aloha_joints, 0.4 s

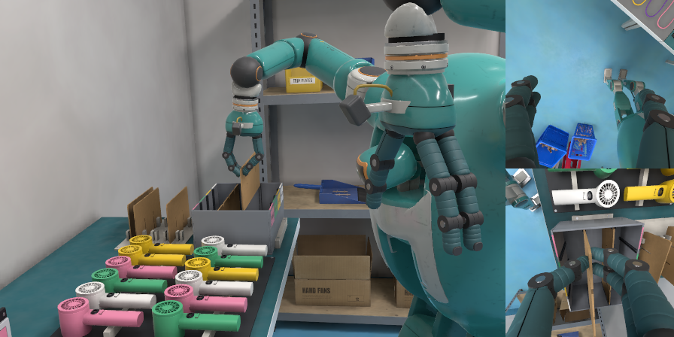R joints 99 114 -84 137 99 -82 73, 302 -389 205, 7 -9 -99, 86 -49 11, 0, tips 0 -7 144, 12 6 146, -12 7 146. L joints 91 99 -54 115 -66 103 -47, 359 357 316, 0 0 -100, 0 -100 0, 126, tips 0 75 145, 12 -74 147, -12 -74 147. Torso joints 471. Base. Camera 687 801 497, -32 -92 -23, -94 34 -5
[1.592, 1.729, -0.947, 2.009, -1.152, 1.797, -0.825, 1.00, 0.000, 0.075, 0.145, 0.012, -0.074, 0.147, -0.012, -0.074, 0.147, 1.732, 1.997, -1.471, 2.388, 1.722, -1.428, 1.278, 0.00, 0.000, -0.007, 0.144, 0.012, 0.006, 0.146, -0.012, 0.007, 0.146, 0.471, 0.000, 0.000, 0.000]

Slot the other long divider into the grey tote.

[1.592, 1.729, -0.947, 2.009, -1.152, 1.797, -0.825, 1.00, 0.000, 0.075, 0.145, 0.012, -0.074, 0.147, -0.012, -0.074, 0.147, 1.709, 1.994, -1.485, 2.396, 1.696, -1.400, 1.285, 0.00, 0.000, 0.019, 0.126, 0.012, -0.015, 0.134, -0.012, -0.016, 0.133, 0.471, 0.000, 0.000, 0.000]
